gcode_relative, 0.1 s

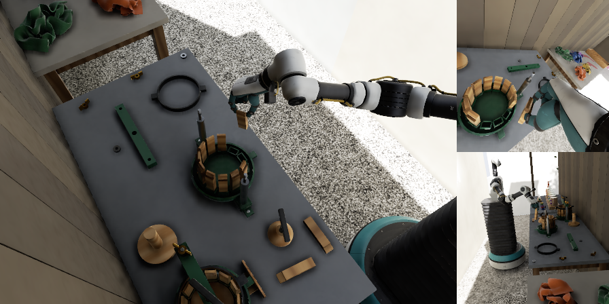R 490 -691 251, 12 8 -99, 61 -80 1, 13, tips 15 27 124, 15 65 125, 7 45 62, -10 42 56, -22 42 51. Base. Camera 842 -193 1104, -25 -41 -87, -85 53 -1

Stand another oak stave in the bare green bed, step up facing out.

G91 G1 X0.3 Y-0.1 Z-2.6 A0.0 B0.0 C0.0 S0.0
